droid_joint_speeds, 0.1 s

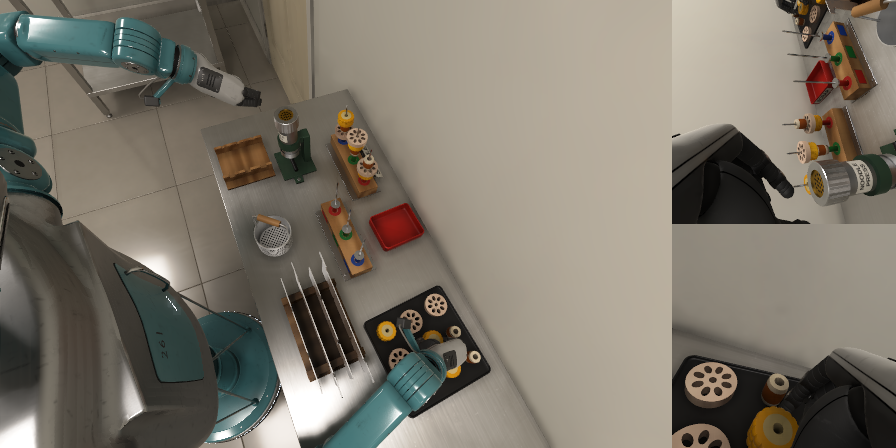R joints 26 21 -10 96 11 -73 48, 574 -287 40, 16 26 -95, 86 -50 0, 24, tips 15 20 124, 15 73 125, 6 44 70. L joints 31 90 -19 131 68 -44 -24, 474 349 272, 58 32 -74, -50 87 -1, 14, tips 15 -26 125, 16 -67 126, 6 -44 74. Torso joints 323. Base. Camera 317 -204 822, 26 32 -91, 84 -53 5

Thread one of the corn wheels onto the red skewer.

[0.40, -0.16, -0.18, 0.14, 0.01, -0.48, -0.05, 0.91, 0.000, 0.000, 0.000, 0.000, 0.000, 0.000, 0.000, 0.000, -0.017, 0.00, 0.00, 0.00, 0.01, 0.00, 0.00, 0.01, 0.85, 0.000, 0.000, 0.000, 0.000, 0.000, 0.000, 0.000, 0.000, 0.000, 0.000, 0.000, 0.000, 0.00]
